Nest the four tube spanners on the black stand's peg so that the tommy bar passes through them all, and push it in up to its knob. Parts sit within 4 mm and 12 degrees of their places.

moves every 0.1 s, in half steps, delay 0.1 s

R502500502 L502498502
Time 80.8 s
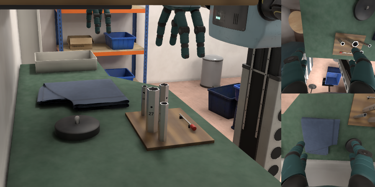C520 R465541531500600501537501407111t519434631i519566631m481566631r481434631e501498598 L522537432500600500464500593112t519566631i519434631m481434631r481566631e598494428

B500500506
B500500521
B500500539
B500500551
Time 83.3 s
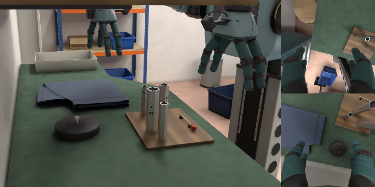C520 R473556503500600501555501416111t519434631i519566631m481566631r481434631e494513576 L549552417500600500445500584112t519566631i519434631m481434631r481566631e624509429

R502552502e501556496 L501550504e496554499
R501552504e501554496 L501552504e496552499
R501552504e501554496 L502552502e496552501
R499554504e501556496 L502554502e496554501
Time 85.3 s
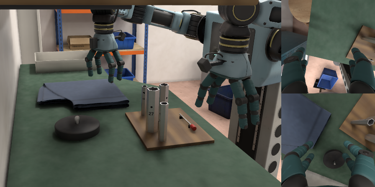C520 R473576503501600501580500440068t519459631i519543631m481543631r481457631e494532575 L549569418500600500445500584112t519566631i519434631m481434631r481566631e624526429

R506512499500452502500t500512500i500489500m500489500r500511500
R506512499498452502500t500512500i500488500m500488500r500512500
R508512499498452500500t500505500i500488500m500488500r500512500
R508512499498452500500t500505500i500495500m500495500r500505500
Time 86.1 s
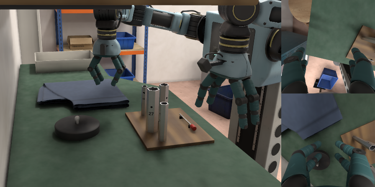C520 R476580501499600502600501492026t519479630i519521631m481521631r481479631e494534575 L549569418500600500445500584112t519566631i519434631m481434631r481566631e624526429

R510504498506452501500t500498501
R512502498508452501500
R514500498510452501500
R514498498510452501500t500499500
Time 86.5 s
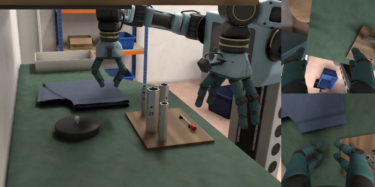C520 R477580501498600505598501520029t519477631i519523631m481523631r481477631e495534573 L549569418500600500445500584112t519566631i519434631m481434631r481566631e624526429

R514496498512454504500i500501500m500501500r500499500
R514496498511454506500
R514496498513454506500
R516496500513454506500
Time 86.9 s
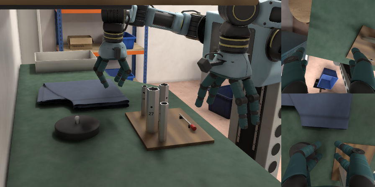C520 R479580500493599511589501545030t519477631i519523631m481523631r481477631e496533570 L549569418500600500445500584112t519566631i519434631m481434631r481566631e624526429

R516494498513454508500
R516492500513454510500
R516492498513454510500
R518492501512454512500
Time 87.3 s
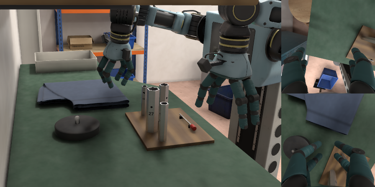C520 R482579500485598516574501567031t519477631i519523631m481523631r481477631e497532567 L549569418500600500445500584112t519566631i519434631m481434631r481566631e624526429

R518492501512454512500
R518490501510454514500
R518490501510456516500
R518490501510456516500
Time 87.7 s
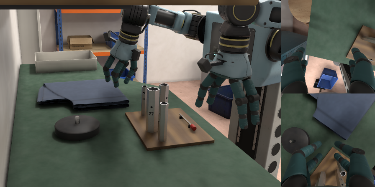C520 R484577499473595517554501584031t519477631i519523631m481523631r481477631e498529567 L549569417500600500445500584112t519566631i519434631m481434631r481566631e624526429

R518490501508456515500
R520490501508456515500
R520490501506456517500
R522490503506454517500
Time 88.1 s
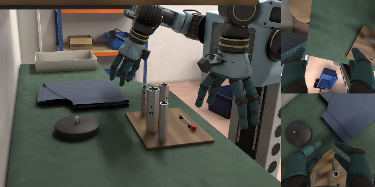C520 R487576499460591512531501595031t519477631i519523631m481523631r481477631e498527568 L549569417500600500445500584112t519566631i519434631m481434631r481566631e624526429

R524490504504454517500
R524488504503456519500
R524488504501456518500
R526490504501456518500
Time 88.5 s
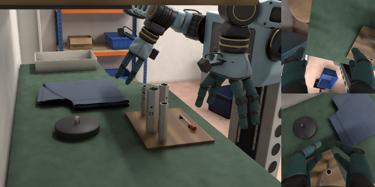C520 R491574499449586502505501600031t519476631i519524631m481523631r481477631e498525572 L549569418500600500445500584112t519566631i519434631m481434631r481566631e624526429

R528490504499454518500e498484524
R530490504499456518500e498482528
R534490505497456518500
R538488506496456516500
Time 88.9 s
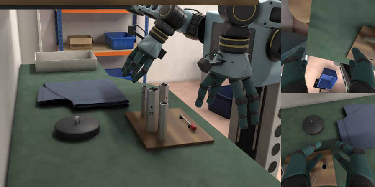C520 R495572499441580487480501598031t519476631i519524631m481524631r481476631e497522576 L549569418500600500445500584112t519566631i519434631m481434631r481566631e624526429

R544488505496454516500
R546488505494454515500
R546492505494454515500
R540498504494454513500
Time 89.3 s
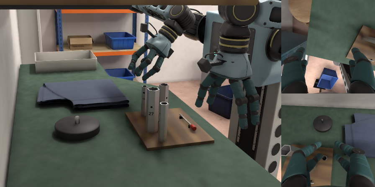C520 R502570499440574469455500589031t519476631i519524631m481524631r481476631e497521581 L549569418500600500445500584112t519566631i519434631m481434631r481566631e624526429

R530504503494458511500
R520508501493460509500
R510512501493466507500
R506512501495472505500
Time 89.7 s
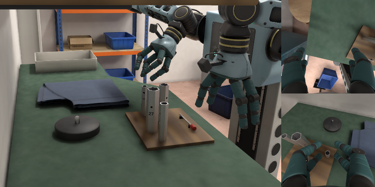C520 R506571498445569453435500576031t519476631i519524631m481524631r481476631e495523587 L549569418500600500445500584112t519566631i519434631m481434631r481566631e624526429

R502512500497478504500
R500510502498484502500
hold
R500502502
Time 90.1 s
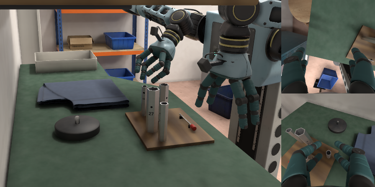C520 R506573498449567446428500569031t519476631i519524631m481524631r481476631e494525591 L549569418500600500445500584112t519566631i519434631m481434631r481566631e624526429

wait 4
R501498504
hold
hold
hold
R496514499500498500500
R492530497500496500500
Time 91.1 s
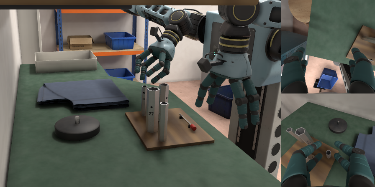C520 R507573498449567446427500569031t519476631i519524631m481524631r481476631e494525592 L549569418500600500445500584112t519566631i519434631m481434631r481566631e624526429

R489540494500494500500
R489540494t500505500i500495500m500494500r500505500
R491534495
R493524495t500505500i500495500r500505500
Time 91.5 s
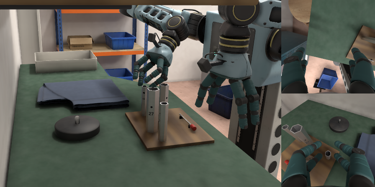C520 R505579497451567445426500567026t519479631i519522631m481521631r481478631e493529591 L549569418500600500445500584112t519566631i519434631m481434631r481566631e624526429

R496514497t500505500i500494500m500494500r500506500
R498506500t500505500i500495500m500494500r500505500
Rt500505500i500495500m500494500r500505500
Rt500505500i500494500m500495500r500506500
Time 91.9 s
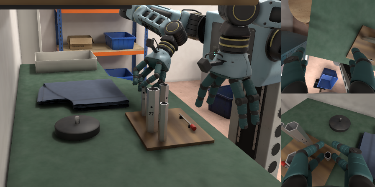C520 R504582496451567445426500567014t519485631i519515631m481515631r481484631e492530591 L549569418500600500445500584112t519566631i519434631m481434631r481566631e624526429

Rt500501500i500498499m500497499r500503499
Rt500503499i500494498m500492497r500508497
Rt500505497i500491495m500487494r500512494
Rt500506497i500490495m500486494r500514494
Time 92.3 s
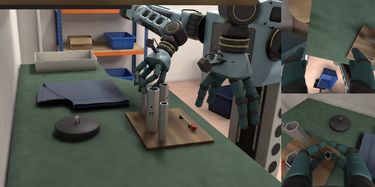C520 R504582496451567445426500567005t519489631i519510630m481514632r481485632e492530591 L549569418500600500445500584112t519566631i519434631m481434631r481566631e624526429

hold
Ri500496498
Rt500497501i500504502m500495498r500505498
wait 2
Rt500502499i500497499m500489496r500511496
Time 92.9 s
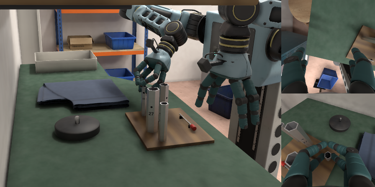C520 R504582496451567445426500567002t519489630i519508629m481514631r481485631e492530591 L549569418500600500445500584112t519566631i519434631m481434631r481566631e624526429

Rt500505498i500493497m500486494r500514494
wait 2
Rt500498501i500502501m500493497r500507498
Rt500497501i500504501m500495498r500505498
Rt500497501i500504501
Rt500501500i500500499m500492497r500508497
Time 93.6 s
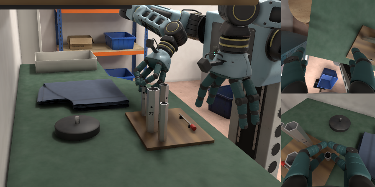C520 R504582496451567445426500567001t519490629i519507629m481514631r481485631e492530591 L549569418500600500445500584112t519566631i519434631m481434631r481566631e624526429

Rt500504499i500494498m500487495r500513495
Rt500505498i500493497m500486494r500514494
R502494502r500514495
R502480502t500498500i500502501m500493497r500507497e503484505
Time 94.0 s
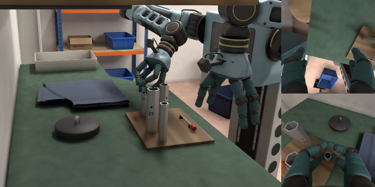C520 R504582496451567445426500567000t519492629i519505628m481513631r481486631e492530591 L549569418500600500445500584112t519566631i519434631m481434631r481566631e624526429

R500464502t500496502i500504502m500495499r500505499
R496452499500498502500t500497501m500495498
R487448492500492500500t500501500i500501500m500492497r500508497
R465450477500486500500t500505498i500494497m500487494r500513495
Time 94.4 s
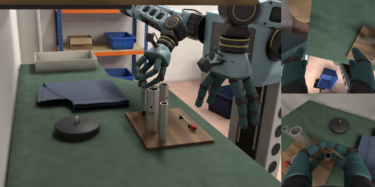C520 R503576495451567444425500566002t519489630i519508629m481514631r481485631e493526592 L549569418500600500445500584112t519566631i519434631m481434631r481566631e624526429

R440452458498480500500i500493497m500486494r500514494
R418458443498476500500
R403466433498472500500t500498501i500502501m500493498r500508498
R396476426498470500500t500497501i500505502m500495498r500505498e497512481
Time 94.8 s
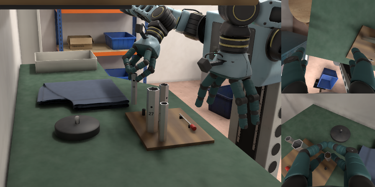C520 R492569486459568439417500556000t519492629i519505628m481513631r481485631e493527594 L549569418500600500445500584112t519566631i519434631m481434631r481566631e624526429

R394484425498468502500t500497501
R392490425496468501500t500500499i500499500m500492497r500508497
R394494427496466501500t500504498i500493497m500487495r500513495
R401500432496466501500t500505498m500486494r500514494
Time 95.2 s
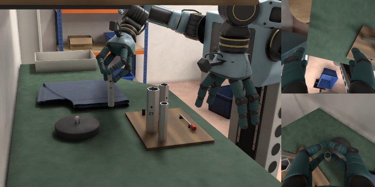C520 R475567473471568433408501540000t519491629i519507628m481513631r481485631e492530587 L549569418500600500445500584112t519566631i519434631m481434631r481566631e624526429

R412504440496468501500r500514495
R429506451498472502500t500498501i500502501m500493498r500507498
R445506463498476502500t500497502i500504502m500495499r500505499
R463508476498482502500m500495498r500505498 L502498502
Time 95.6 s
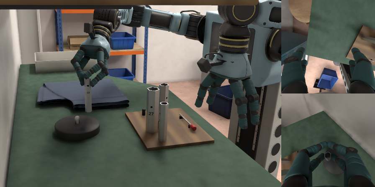C520 R462568464483568429403501523000t519490629i519507629m481514631r481485631e493537577 L549569417500600500445500584112t519566631i519434631m481434631r481566631e624526429

R480510487498486502500t500501500i500500499m500492497r500508497
Rt500504498i500494497m500487495r500513495
Rt500505497m500486494r500514494
R500500502i500495498
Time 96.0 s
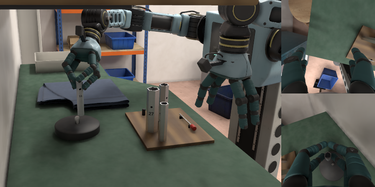C520 R460569462488567427401500517000t519492629i519505628m481513631r481486631e493539574 L549569417500600500445500584112t519566631i519434631m481434631r481566631e624526429

Rt500498501i500502501m500493497r500507497
Rt500496502i500504502m500495499r500505499
Rm500495498
Rr500505498
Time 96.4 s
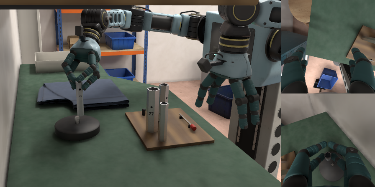C520 R459569462488567427401500517002t519489630i519508629m481514631r481485631e493539574 L549569417500600500445500584112t519566631i519434631m481434631r481566631e624526429

R499500508t500503499i500497499m500490496r500510496
R493502517t500506497i500493496m500486494r500514494
R486504524
R483506530500502498500t500503499i500495498
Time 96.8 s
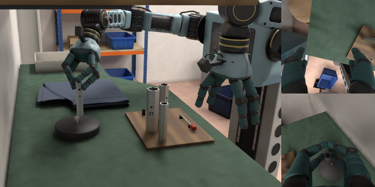C520 R458569463487567427401500517000t519492628i519505628m481513631r481486631e493540575 L549569417500600500445500584112t519566631i519434631m481434631r481566631e624526429

R483508530t500497501i500504502m500495498r500505498
R486508526
R489510521t500497501
R494510513t500501500i500498499m500491497r500509497
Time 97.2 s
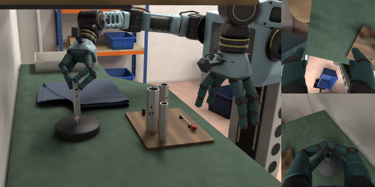C520 R456571467487567427402501518002t519490629i519508629m481514631r481485631e492541578 L549569418500600500445500584112t519566631i519434631m481434631r481566631e624526429

R499510508t500505499i500493497m500486495r500514495
R501512504t500505498m500486494
R502512502
R502512502t500497501i500504501m500495498r500505498
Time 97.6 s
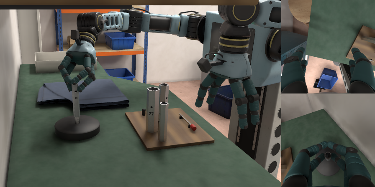C520 R455573468487567427402501518000t519492629i519505628m481513631r481486631e492542579 L549569417500600500445500584112t519566631i519434631m481434631r481566631e624526429

R501510504t500496501
Rt500497501
Rt500501500i500498500m500491497r500509497
R502498502t500505498i500493497m500486494r500514494
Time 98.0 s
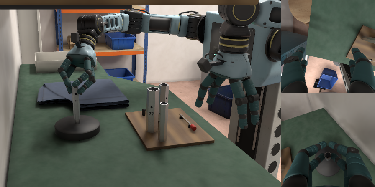C520 R455575468487567427402501518003t519489630i519508629m481514631r481485631e492542579 L549569417500600500445500584112t519566631i519434631m481434631r481566631e624526429

Rr500514495
hold
Rt500501500i500499500m500490496r500510496
Rt500497501i500505502m500495498r500505498
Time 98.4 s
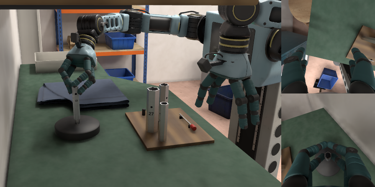C520 R455575468487568427402501518000t519492629i519505628m481513631r481486631e492542579 L549569417500600500445500584112t519566631i519434631m481434631r481566631e624526429

hold
Rt500499500i500501500m500492497r500508497
Rt500503499i500495498m500487495r500513495
Rt500505499i500493497m500486495r500514495
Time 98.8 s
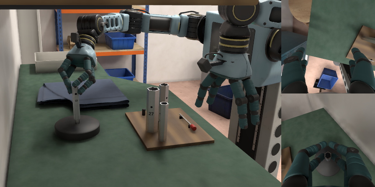C520 R455575468487567427402501518001t519490629i519507628m481513631r481485631e492542579 L549569417500600500445500584112t519566631i519434631m481434631r481566631e624526429

R502502502t500504499
R502508502t500502499i500497499m500488495r500512495
R502516502t500496501i500504502m500495498r500505499
R502516502
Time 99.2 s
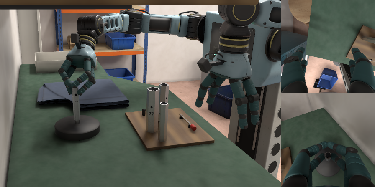C520 R455576468488568427402501518000t519491629i519506628m481513631r481485631e492543579 L549569417500600500445500584112t519566631i519434631m481434631r481566631e624526429

R501514504i500504501m500496498r500504498
Rt500494501i500507501m500500499r500500499
R501504504t500489502i500513502m500508500r500493500
Rt500487501i500516502m500512500r500489500
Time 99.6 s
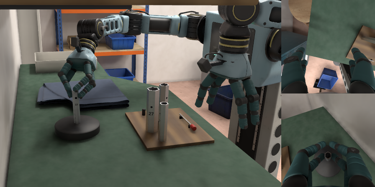C520 R455578468487567427402501518014t519484631i519514630m481516631r481483631e491544579 L549569417500600500445500584112t519566631i519434631m481434631r481566631e624526429

R502500502t500490500m500511500
hold
Rt500498500
Rm500501500
